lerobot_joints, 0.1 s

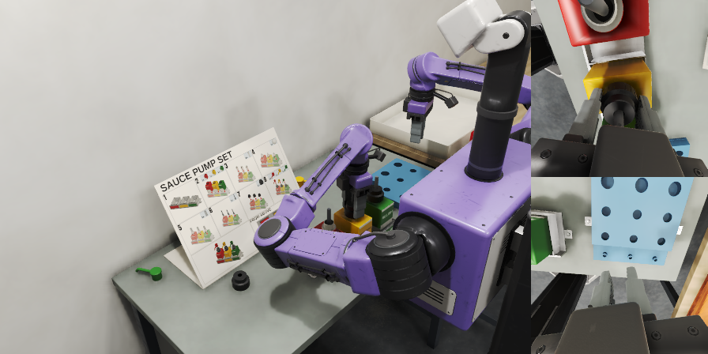R joints 136 86 61 124 -31 -128 70, 385 -350 220, 0 0 -100, 26 -97 0, 20. L joints 70 10 110 105 -52 -142 -147, 384 -48 129, 0 0 -100, 94 -35 0, 45. Torso joints 716. Base. Camera -245 817 925, 63 -56 -54, -69 -72 -7
{"right_j1.pos": 136.4, "right_j2.pos": 85.5, "right_j3.pos": 61.0, "right_j4.pos": 124.1, "right_j5.pos": -31.5, "right_j6.pos": -128.1, "right_j7.pos": 69.9, "right_grip.pos": 21, "left_j1.pos": 69.6, "left_j2.pos": 9.9, "left_j3.pos": 109.5, "left_j4.pos": 104.6, "left_j5.pos": -51.6, "left_j6.pos": -141.5, "left_j7.pos": -146.9, "left_grip.pos": 48, "t1.pos": 716.2, "forward.pos": 0.0, "left.pos": 0.0, "turn_left.pos": 0.0}

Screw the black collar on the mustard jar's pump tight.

{"right_j1.pos": 136.4, "right_j2.pos": 85.5, "right_j3.pos": 61.1, "right_j4.pos": 124.1, "right_j5.pos": -31.5, "right_j6.pos": -128.2, "right_j7.pos": 70.0, "right_grip.pos": 21, "left_j1.pos": 68.1, "left_j2.pos": 9.6, "left_j3.pos": 110.7, "left_j4.pos": 104.9, "left_j5.pos": -51.0, "left_j6.pos": -144.1, "left_j7.pos": -156.2, "left_grip.pos": 40, "t1.pos": 716.3, "forward.pos": 0.0, "left.pos": 0.0, "turn_left.pos": 0.0}
